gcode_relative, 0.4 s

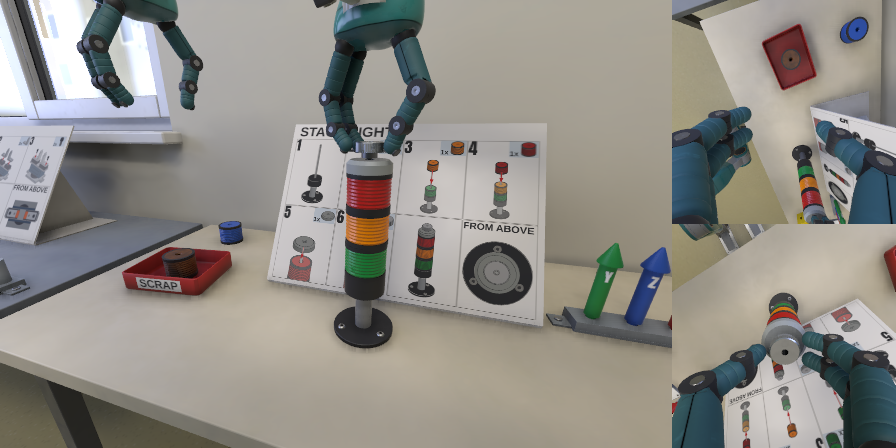R 500 83 247, 0 1 -100, 40 91 1, 35, tips 0 -26 145, 12 26 146, -12 25 147. L 502 372 299, 1 0 -100, 95 -31 0, 63, tips 0 41 145, 12 -40 146, -12 -39 146. Base. Head 17 19. Camera 190 27 257, 90 28 -32, 29 -96 0

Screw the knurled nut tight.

T1 G91 G1 X1.2 Y-0.2 Z-0.3 A-0.1 B0.0 C51.2 S35.1
